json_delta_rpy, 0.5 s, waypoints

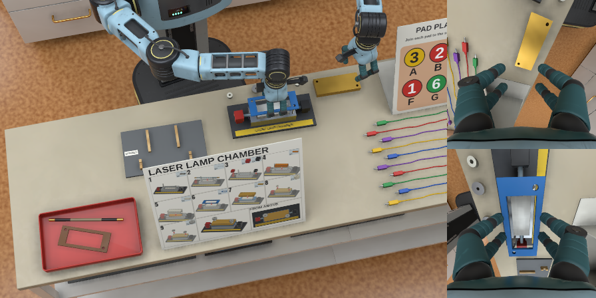R 475 122 901, 0 1 -100, 98 -21 0, 54, tips 19 -34 131, 19 36 131, -19 36 131, -19 -34 131. L 474 390 937, 0 0 -100, -99 -11 0, 50, tips 19 33 131, 19 -33 131, -19 -33 131, -19 33 131. Base. Camera 1239 -310 2625, -36 13 -92, 36 93 -1

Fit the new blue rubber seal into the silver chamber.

{"right": {"position": {"x": -1.6, "y": 1.2, "z": -13.0}, "rotation": {"roll": -0.3, "pitch": -0.5, "yaw": 0.1}, "grip": 0.35, "thumb": {"thumb_x": 0.0, "thumb_y": 9.8, "thumb_z": -1.1}, "index": {"index_x": 0.0, "index_y": -16.9, "index_z": -2.8}, "middle": {"middle_x": 0.0, "middle_y": -17.9, "middle_z": -2.8}, "ring": {"ring_x": 0.0, "ring_y": 16.7, "ring_z": -2.9}}, "left": {"position": {"x": 0.2, "y": -0.6, "z": -0.1}, "rotation": {"roll": -0.1, "pitch": -0.3, "yaw": -0.3}, "thumb": {"thumb_x": 0.0, "thumb_y": 0.7, "thumb_z": 0.0}, "index": {"index_x": 0.0, "index_y": -0.1, "index_z": 0.0}, "middle": {"middle_x": 0.0, "middle_y": -1.2, "middle_z": 0.0}, "ring": {"ring_x": 0.0, "ring_y": 1.0, "ring_z": 0.0}}, "base": {"forward": 0.6, "left": -0.7, "turn_left": 0.1}}
